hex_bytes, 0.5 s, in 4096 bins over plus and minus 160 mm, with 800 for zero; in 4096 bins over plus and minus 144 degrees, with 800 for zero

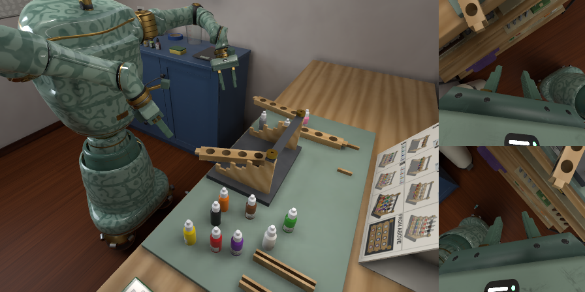R -163 462 652, 43 90 10, 47 -12 -87, 42. L 49 474 1010, 22 90 -38, -96 14 -24, 42. Base. Camera 1347, 1 63 78, 100 -2 0

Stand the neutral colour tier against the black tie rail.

80BAB88F577A88596A9DE8FB6149688848826909DE800800800
